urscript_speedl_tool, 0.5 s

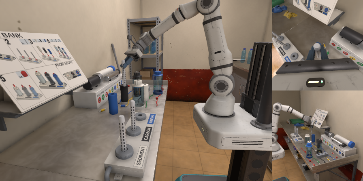R -80 136 922, -63 64 -43, -57 0 82, 18. Base. Camera 413, -1 30 95, 100 3 0

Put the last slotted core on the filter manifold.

speedl(in_tool([-0.020, -0.219, 0.092, 0.34, 0.01, -0.29]), a=5)
rq_move(254)
set_base([0.000, 0.000, 0.000])
